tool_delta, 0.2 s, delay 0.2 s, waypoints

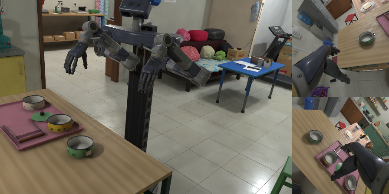R -314 431 1351, 0 100 0, -43 0 -90, 96, tips 15 -12 123, 21 106 124, 4 106 125, -13 107 122, -28 104 102. L 42 435 1189, 0 100 0, 43 0 90, 96, tips 15 12 123, 21 -106 124, 4 -106 125, -13 -107 122, -28 -104 102. Base. Camera 748, 4 38 92, 100 -9 0

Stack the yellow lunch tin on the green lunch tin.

R500500500500500500500 L500500500500500500500 B534500621
